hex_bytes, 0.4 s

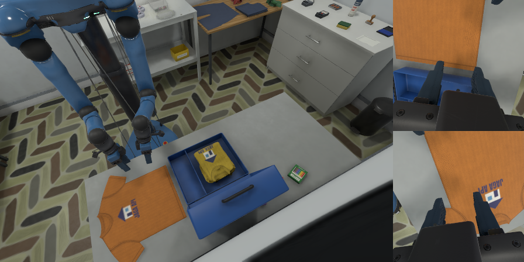R -432 850 369, 25 94 -22, 31 -29 -91, 47. L -321 850 407, -8 94 -32, -31 29 91, 46. Base. Camera 1823, -6 83 55, 100 8 0

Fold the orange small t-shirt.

80080080080080080080E80080080080080080081B5ED4C17BA
